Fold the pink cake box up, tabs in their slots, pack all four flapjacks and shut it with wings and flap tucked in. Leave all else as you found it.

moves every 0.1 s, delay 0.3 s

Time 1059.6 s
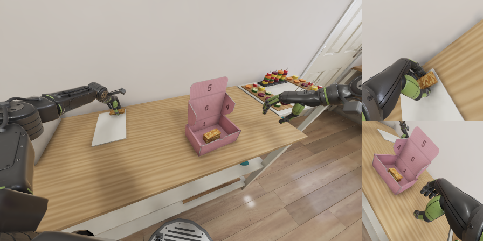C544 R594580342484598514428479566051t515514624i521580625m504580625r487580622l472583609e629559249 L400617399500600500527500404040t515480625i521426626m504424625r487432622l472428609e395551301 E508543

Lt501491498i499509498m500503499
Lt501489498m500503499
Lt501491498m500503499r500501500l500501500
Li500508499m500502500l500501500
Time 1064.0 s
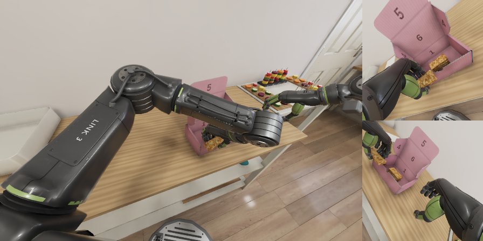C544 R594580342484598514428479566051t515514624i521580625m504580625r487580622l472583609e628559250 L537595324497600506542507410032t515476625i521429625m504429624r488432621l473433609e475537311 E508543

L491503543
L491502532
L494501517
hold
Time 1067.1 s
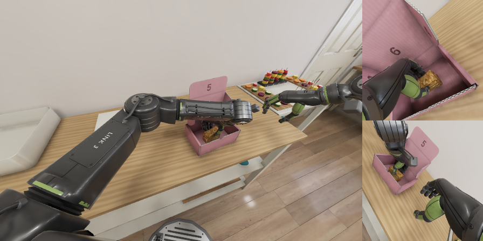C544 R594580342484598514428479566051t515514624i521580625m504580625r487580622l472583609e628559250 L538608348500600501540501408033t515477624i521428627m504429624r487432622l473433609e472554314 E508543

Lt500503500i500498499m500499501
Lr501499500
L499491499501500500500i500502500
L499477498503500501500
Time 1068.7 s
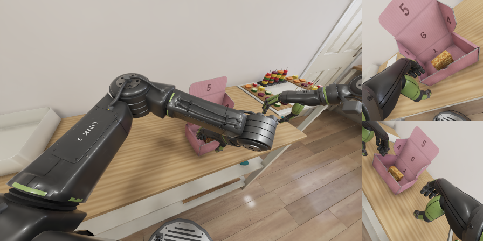C544 R594580342484598514428479566051t515514624i521580625m504580625r487580622l472583609e628559250 L524594317498600507545507411051t515486624i521420625m504420625r487419622l473417609e463536314 E508543

L457498507497510488500i500495498r500493500l500495497e424502497
L464498510498511487500r500496500l499497498e425510491
R494497496500501500500 L469498511496512488500i500497499e427518485
R487494490500503500500 L470497512492512490500e429524479
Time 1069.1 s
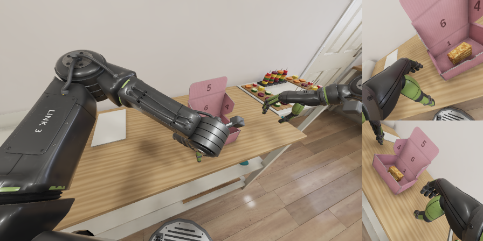C544 R594580342484598514428479566051t515514624i521580625m504580625r487580622l472583609e628559250 L504594315512599504539499408096t515511623i521397625m504395626r487397622l473398603e434529314 E508543

R481491486501505500500 L473497511492511491500
R479491485501505500500 L479498508495509491500
R480492486501505500500 L483499506498507492500
R481492487500505501500 L485499506499507492500
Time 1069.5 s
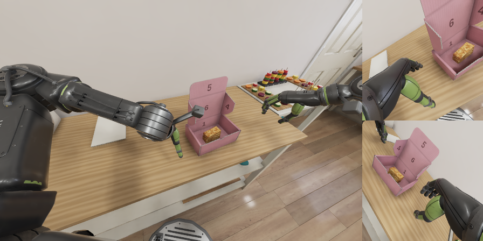C544 R591579339485598515430479568051t515514624i521580625m504580625r487580622l472583609e629558246 L492593320528596492521486403096t515512623i521395624m504394626r487393622l473399604e404537306 E508543

R480492487500505501500 L485499506500507491500
R479491486501505501500 L485499506501505491500
R478491485501505500500 L484499505502505491500
R479491485500505500500 L484498504503505491500
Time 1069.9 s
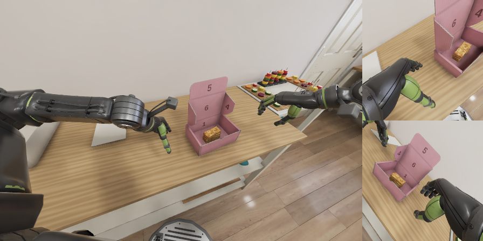C544 R582576334485597517435477573051t515514624i521580625m504580625r487580622l472583609e631557242 L485593323538591485507481402096t515512623i521394624m504394626r487393622l472399604e390544296 E508543

R476490483500506501500 L482499506503505490500
R470488480501507501500e501492498 L477499508504507488500
R470488480501507500500 L472499511503509486500
R477490484501505500500 L470499511501510486500
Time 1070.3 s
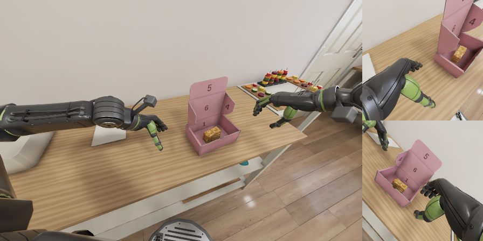C544 R573572328486597519442477578051t515514624i521580625m504580625r487580622l472583609e632555239 L479592325549586484496483401096t515512623i521394624m504394626r487393622l472398604e379549284 E508543

R486494490500503501500 L470499513500511486500
L472498513500511487500
L476498512500510489500
L481498509500508491500
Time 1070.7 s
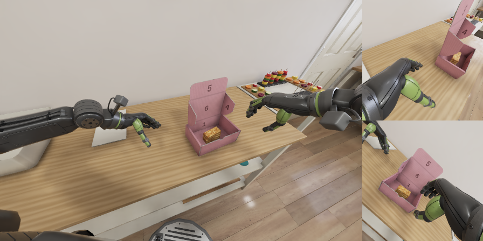C544 R563568321487597522449475582051t515514624i521580625m504580625r487580622l472583609e632553240 L468592330563575478480488403096t515512623i521394624m504394626r487393622l472398604e372553269 E508543

L486499506500507493500
L489499503500505495500
L493498502500503496500
hold
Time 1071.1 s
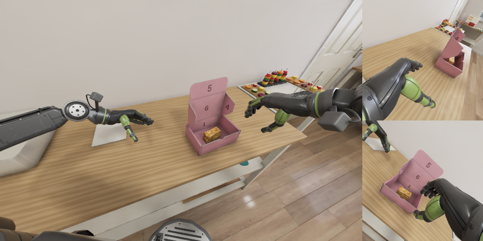C544 R562568321487597521449475582051t515514624i521580625m504580625r487580622l472583609e632553240 L459591335570564469466492406096t515512623i521394624m504394626r487393622l472398604e371555266 E508543

L500499499
hold
hold
hold
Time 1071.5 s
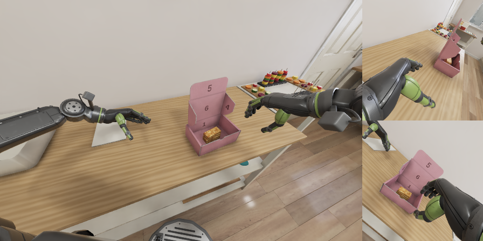C544 R562568321487597521449475582051t515514624i521580625m504580625r487580622l472583609e632553240 L456591336572561466462493408096t515512623i521394624m504394626r487393622l472398604e371555266 E508543

hold
L501499498
L502499498
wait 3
B501497502
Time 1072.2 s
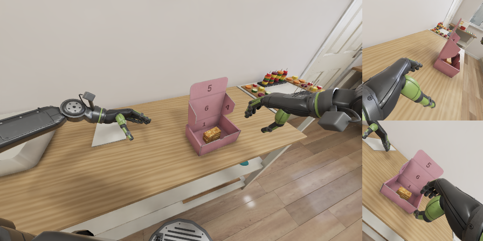C544 R562568321487597521449475582051t515514624i521580625m504580625r487580622l472583609e632553240 L457591335572561466462493408096t515512623i521394624m504394626r487393622l472398603e371555266 E508543

B503488507
B506476514
B509463520
B511453526
B513446530
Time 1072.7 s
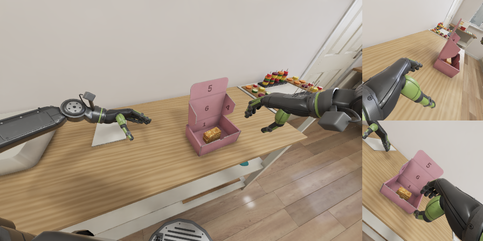C544 R563568321487597521449475582051t515514624i521580625m504580625r487580622l472583609e634553240 L457591335572561466462493408096t515512623i521394624m504394626r487393622l472398603e373555267 E508543

B515442533
B515441533
B515443532
B513449529
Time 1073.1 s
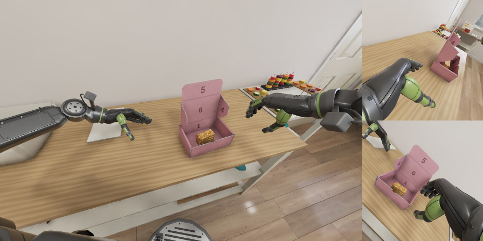C544 R563568321487597521449475582051t515514624i521580625m504580625r487580622l472583609e635553242 L457591335571561466462493408096t515512623i521394624m504394626r487393622l472397603e374555266 E508543

B511456525
B508466519
B506478513
B503490506
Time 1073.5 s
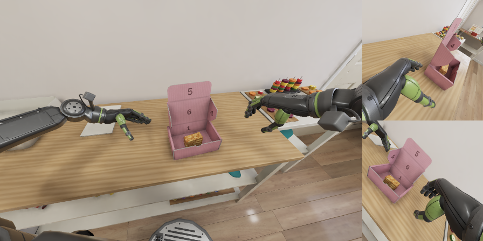C544 R562568321486597521449475582051t515514624i521580625m504580625r487580622l472583609e632553241 L456591335571561466462493408096t515512623i521394624m504394626r487393622l472397603e371555265 E508543

R495498499
hold
hold
hold
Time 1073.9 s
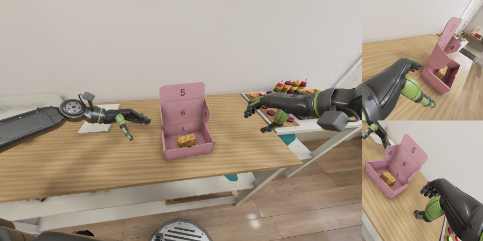C544 R561568321487597521449475582051t515514624i521580625m504580625r487580622l472583609e631553240 L456591335572561466462493408096t515512623i521394624m504394626r487393622l472397603e370555266 E508543

hold
hold
hold
hold
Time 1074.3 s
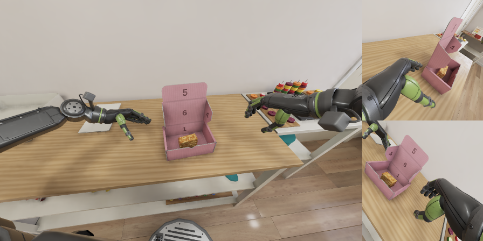C544 R562568321487597521449475582051t515514624i521580625m504580625r487580622l472583609e632553240 L457591335572561466462493408096t515512623i521394624m504394626r487393622l472397603e371555267 E508543

hold
Rt500497500i500503501m500502500
Rt500490501i501511502m500508501r500489496l501495500
Rt500481500i502516501m501516501r501469481l503477494
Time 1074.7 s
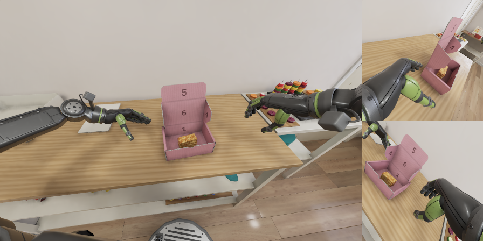C544 R562568321487597521449475582051t515514624i521580625m504580625r487580622l472583609e632553240 L457591335572561466462493408096t515512623i521394624m504394626r487393622l472397603e371555266 E508543

Rt500479499i502520498m502521500r503461457l506460477
Rt500484498i502515497m502518499r503474453l506464455
Ri501508498r502492467l503482462
Rr500500486
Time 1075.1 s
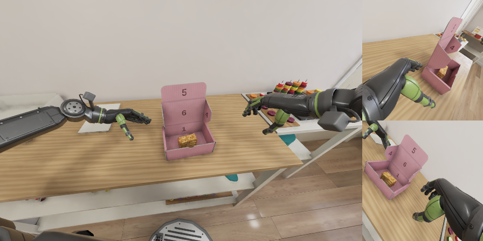C544 R562568321487597521449475582079t515500625i523594627m504592627r488557609l475566606e632553240 L457591335572561466462493408096t515512623i521394624m504394626r487393622l472397603e371555266 E508543

Rr500501496l500500495
R500498499t500504501i500496501m500496500r500500498l500500495 L500500499
R495489498t500516501i500488501m500488500 L501508499501496499500
R487478496t500516501i500487501m500488500 L504518499501493497500
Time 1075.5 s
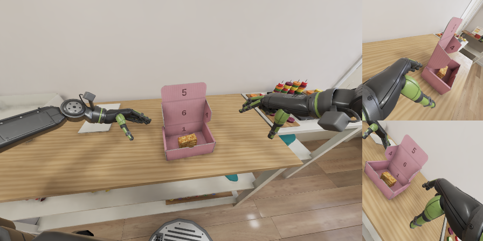C544 R562568321487597521449475582096t515488623i524606624m506606625r490540567l479539564e632553240 L457591335572561466462493408096t515512623i521394624m504394626r487393622l472397603e371555266 E508543

R480468496t500512500i500489500m500488500 L514525506500496492500
R474463497500501500500t500512500i500490500m500488500 L525528516499501488500
R469465503501503500500t500514500i500490500m500488500 L534528521499504487500
R464470510501504501500t500514500i500490500m500488500 L537525520499505488500e523538534
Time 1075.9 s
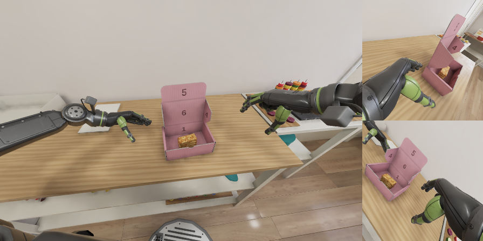C544 R558562320487597521449475582076t515503624i524593626m506595625r490540566l478539560e630551246 L458596336576559471467495406096t515512623i521394624m504394626r487393622l472396603e371557268 E508543

R461478516502506501500t500510500i500489500m500488500 L535517513500503492500e520536523
R459485519503507501500t500502500i500493500m500495500 L530510505e515525514
R458489520503508501500t500502500i500494500m500495500 L518502500e508511507
R459492523503509501500i500498499m500498499 L506499498500500500500
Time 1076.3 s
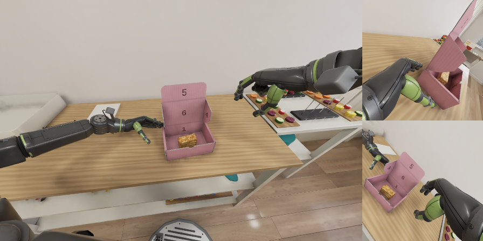C544 R544548322487597523453474584047t515518624i524580626m506579626r490540566l478539560e621543264 L473607344583544465461500408096t515512623i521394624m504394626r487393622l472396603e380571281 E508543

R459494525503509501500t500508499i500495499m500495499r500500498l500501499e463484534
R459495525503509501500t500502500i500497500m500498500r499500500l500501500e461484530 L500499499
R459494525504509501500t501509498i499494499m500495499r500500499l501501499e458485528
R459494525504508501500t500497500i500501500m500501500r500500501l501500501e456487525
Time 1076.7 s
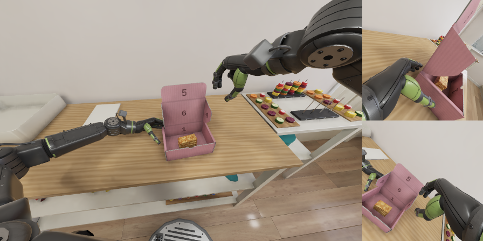C544 R526545333489596528464470589037t515521624i524573625m506573625r490540566l478539560e606536281 L479609344583542465461500408096t515512623i521394624m504394626r487393622l472396603e382574283 E508543

R459495524503508501500
R461496523503507501500
R467498520502505501500
R475501516
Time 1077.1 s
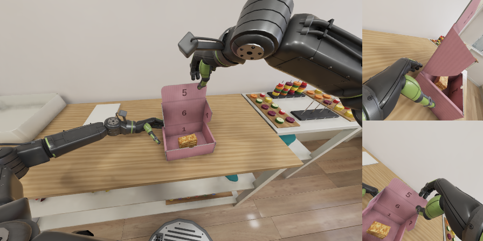C544 R508542344492594533476466591030t515525624i523569625m506570624r490540565l479539559e587529291 L479609344583542465461500408096t515512623i521394624m504394626r487393622l472396603e382574282 E508543

R487501509
hold
hold
hold
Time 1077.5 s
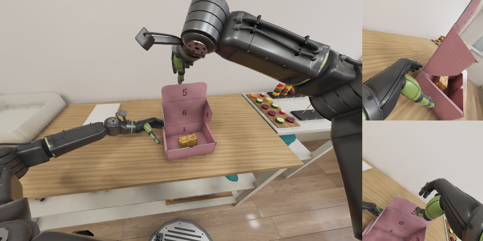C544 R495542353494594535482465592035t515522624i524571625m506572625r490540566l479539560e575528296 L480609344583542465461500408096t515512623i521394624m504394626r487393622l472396603e382573282 E508543

hold
hold
R500507499t500504500i500496500m500496500 L503499496
R501515498 L506499493
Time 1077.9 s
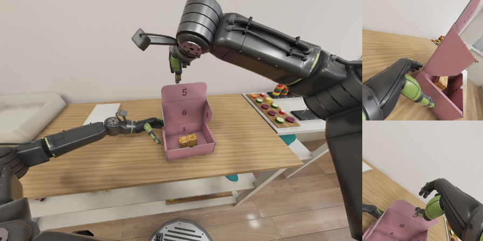C544 R495542353493593535482464592035t515522624i524571625m506572625r490540566l479539560e575528296 L480609344583543465461500408096t515512623i521394624m504394626r487393622l472396603e382573283 E508543

R502519498t500504500i500496500 L507499491
R501519498i500499500e504508502 L507498492e499504497
R501518498t501511498i499495499m500496499r500500498l500500498 L505498494
R500516498t500503500i500498500m500499500r499500500l500500499
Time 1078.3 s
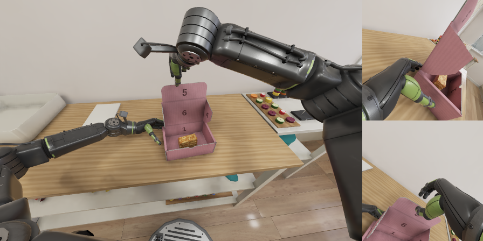C544 R495548353493593535482464592027t515526624i524568625m506568625r490540566l479539560e576531297 L481609342583543465461500408096t515512623i521394624m504394626r487393622l472396603e382573282 E508543

R501510499t501512497i499493499m500494499r500500498l500500498
R501503498t499495501i501502501m500501501r500500501l500500501 L501499499
hold
Rt499498502i501498501m500497501
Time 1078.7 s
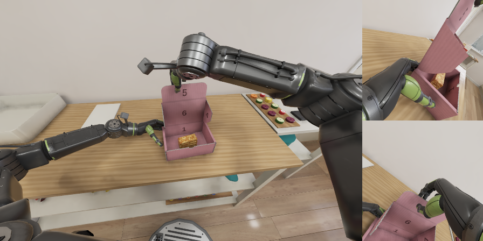C544 R494555353493593535482464592017t516533623i523564625m506565624r490540565l479539559e577535297 L482609341583543465461500408096t515512623i521394624m504394626r487393622l472396603e382575281 E508543

Rm500496500 Li500501500
Rt500504500i500494500m500495500
Rt500505500i500494500m500495500
Rt500505500i500494500
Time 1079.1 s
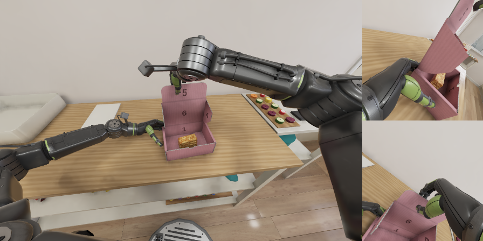C544 R495555353493593535482464592015t515532624i524561626m506562625r490540566l479539560e577535297 L482609341583543465461500408096t515512623i521395624m504394626r487393622l472396603e382575282 E508543

Ri500494500m500495500
Rt500505500i500493500m500495500 Li500496499
Rt500505500m500495500 Li500495498
Rt500500499i499498499m500495500 Li500495498
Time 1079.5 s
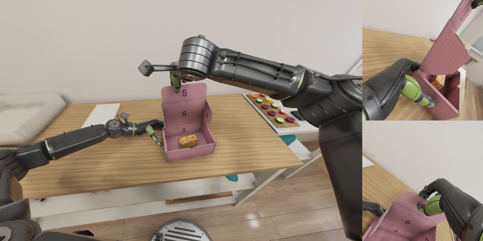C544 R495555353493593535482464592005t515536624i524555626m506557625r490540566l479539560e577535297 L482609341583542465461500408096t515512623i521398625m504394626r487393622l472396603e382575281 E508543

R501499499t501507498i498494498m500498499 Li500497499
Rt502518493i497490496m500494496r500500498l500500498 Li500498499
Rt503528488i496486494m499490493r500500497l501500497
Rt504529486i496485493m499489493
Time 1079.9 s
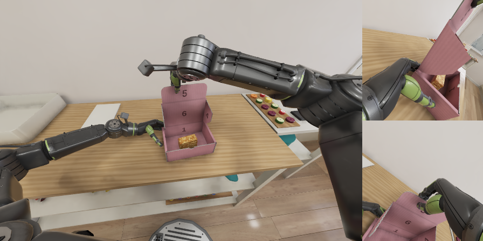C544 R494555353493593535482464592001t515537625i524552626m506553626r490540566l479539560e577535297 L482609341583543465461500408096t515512623i521396625m504394626r487393622l472396603e382575282 E508543

Rt504528487r500500497l501501497
Ri495486494r500500497
Rt502528487m500490494l500500498
Rr500500497l500500498
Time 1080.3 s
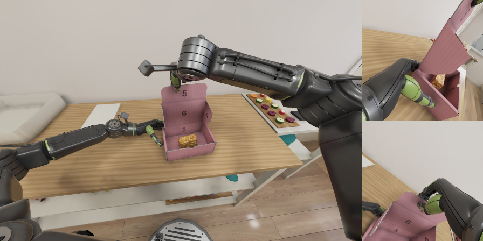C544 R495555353493594535482465592000t516539624i528550625m505552624r490540563l479540556e577535297 L482609341583542465461500408096t515512623i521394624m504394626r487393622l472396603e382575282 E508543

hold
Ri496485493r500501497l500501498
R502498499
R503498499
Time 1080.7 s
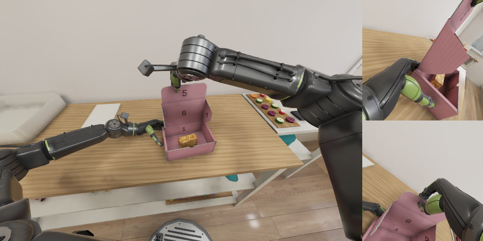C544 R494555353493594535482465592000t515539624i523552626m507552624r490540559l479540554e577535297 L482609341583542465461500408096t515512623i521394624m504394626r487393622l472396603e382575281 E508543

Rr500501499l500501498
Li500501500
Li500502500
Rr499501499 Li500503501
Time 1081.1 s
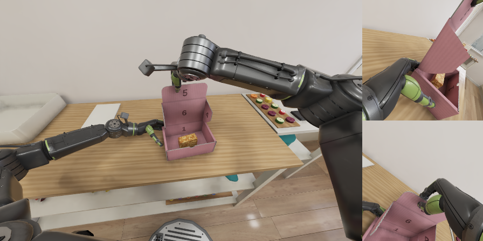C544 R495555353493594535482465592000t514539624i522552626m507552624r490541557l478541551e577535297 L482609341583543465461500408096t515512623i521394624m504394626r487393622l472396603e382575282 E508543

R501498499 Li500505502
R500499503 Li500507502
R499499506 Li500507502
R500499502504500501500 Li500506502
R502500496509500502500 Li500506502
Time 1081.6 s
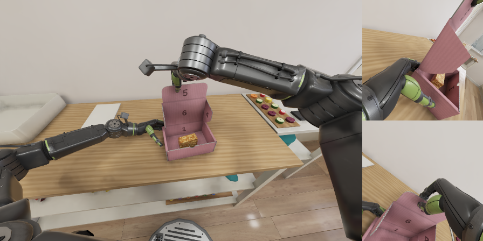C544 R495555354493594535482465592000t514539624i522551626m507553624r490542556l478542551e577535297 L482609341583543465461500408096t515512623i521398625m504394626r487393622l472396603e382575282 E508543

R503501492512500503500
R504503491514500503500
R504506490515500503500
R504509490516500503500e509512499
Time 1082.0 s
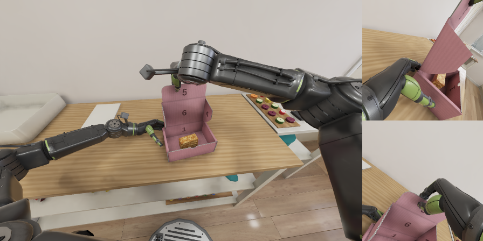C544 R495555353491589544483455588000t514539624i522552626m507553625r490542556l478542551e579537297 L482609341583542465461500408096t515512623i521401626m504394626r487393622l472396603e382575282 E508543

R504512491517500503500m498487493r500501500e507516500 Li500502500
R504515491518500503500e504521501
R504519492518500504500t504525489e504523501 Li500502500
R504522492518501504500
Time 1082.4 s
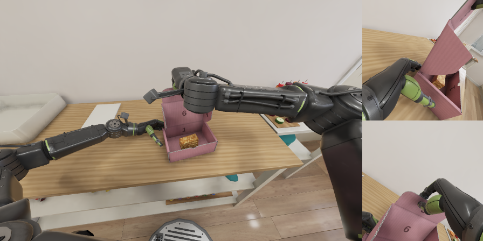C544 R495556350487576564485435574000t514541623i522553626m506554625r490542556l478542551e583541297 L482609341583543465461500408096t515512623i521401626m504394626r487393622l472396603e382575282 E508543

R503523493518501503500
R503524494517500503500 Li500504501
R503523496517500504500 Li500505501
R502522497518501504500e495527501
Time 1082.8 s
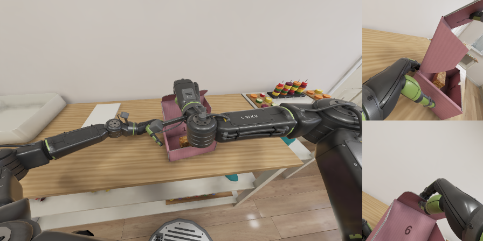C544 R496561347484554582489416553000t514541623i522553626m505554625r490543556l478542551e584551298 L482609341583542465461500408096t515512623i520400625m504394626r487393622l472396603e382575282 E508543

R501521499517501503500t503525488m501488494e492524501 Li501506502
R501521501516500503500e491520501 Li501507502
R500520503513500503500e492521500
R500517503511500502500m497487493e491518500
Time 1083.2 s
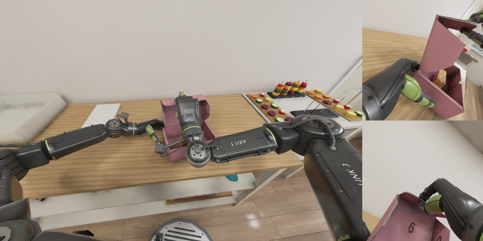C544 R496569346481530594494405529000t514540624i522552626m506553624r490543556l478542551e582562298 L482609341583543465461500408096t515512623i520400626m504394626r487393622l472396603e382575282 E508543

R500516503509501501500
R500513502506501501500t501521491i499488495m496489494 Li501505501
R502501496497500499500t500508498i500496499m498497499
R504490489489500497500t500499500i499501500m501501500
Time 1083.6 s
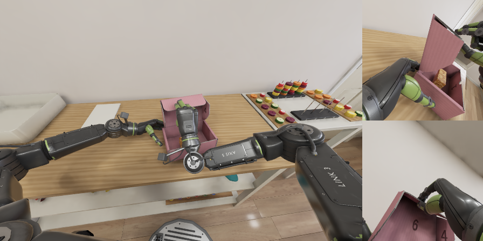C544 R496574348480511597498401511000t515539624i522552626m509553624r490543556l478542551e579569298 L482609341583543465461500408096t515512623i521402626m504394626r487393622l472396603e382574282 E508543

R504485483484501496500t500498500i499503500m502503500e511481500
R504485481481501496500t500501500i499500500m501501500 Li500503501
R504487481481500496500t500499500i500502500m501502500
R504487482482500496500t500495500i500507500m501506500r500500501l500500501 Li500502500
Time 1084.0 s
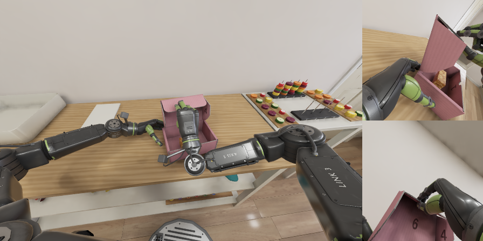C544 R497572344481522596496402522002t515537625i522554626m508554624r490543556l478542551e581566297 L482609341583543465461500408096t515512623i521403626m504394626r487393622l472396603e382574282 E508543

R504485485482500496500t500487499i500516499m500514500r500497503l500498504e505481500 Li500501500
R503484488482500496500t500496500i501509499m499504501r500497504l500499503e503476501 Li500500499
R502482491482500496500t500492500i501510499m498508501r500499505l501498505 Li500498499
R501480495481500496500i501504500r500500504l501500503 Li500492498
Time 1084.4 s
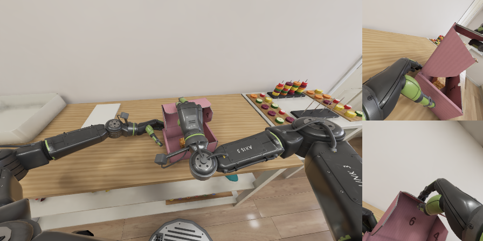C544 R498568336483549586491413548015t515532625i522561626m509562625r490542557l478541552e585559297 L482609341583542465461500408096t515512623i521404627m504394626r487393622l472396603e382575282 E508543

R501478502481500496500t500491500i501507500m498509500l500500503 Li500491498
R500478507482500496500t500496500i501503500m499504500r500500502l500500502
R498479511482500496500t500492500i500507500m499507500r500500502
R497482515481500497500t500496500i500504500m500504500r500500502l501500501e493480501 Li500499500
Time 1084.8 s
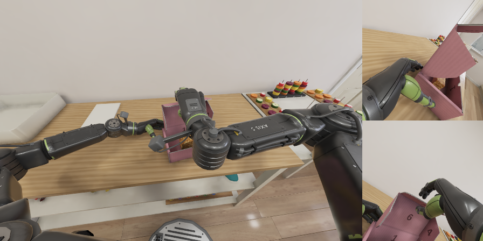C544 R499559335487571569486430570032t515524625i523571625m507570626r490540563l478540557e585549297 L482608341583543465461500408096t515512623i521397625m504394626r487393622l472396603e382574282 E508543

R497487519481500497500t500491500i500508500m500508500r500500502l501500501e491482501
R496492522482500497500t501496500i500504500m500504500
R495501523482499496500t501492500i500507500m500507500l500499501
R496505522484500497500
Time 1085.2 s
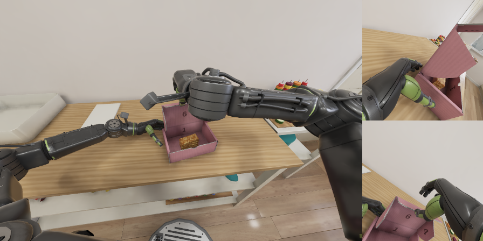C544 R497554340491588547483452586046t514517625i524578625m506577626r490540565l479540558e582541297 L482609341583543465461500408096t515512623i521394624m504394626r487393622l472396603e382575282 E508543

R498505514490500498500t500496500
hold
hold
hold
